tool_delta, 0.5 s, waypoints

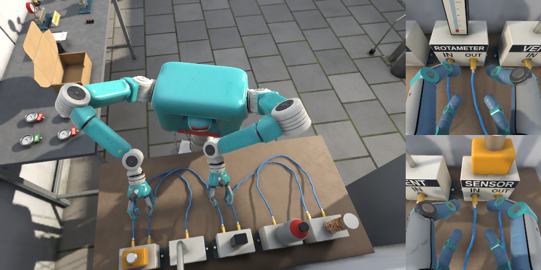R -226 896 169, 14 61 -78, -77 57 31, 50, tips 0 -32 123, 32 0 123, 0 31 123, -32 0 123. L 66 898 212, 11 60 -79, -64 -57 -52, 50, tips 0 31 123, 31 0 123, 0 -32 123, -32 0 123. Base. Camera 1036, 0 87 49, 100 0 0

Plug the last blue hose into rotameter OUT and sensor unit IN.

done
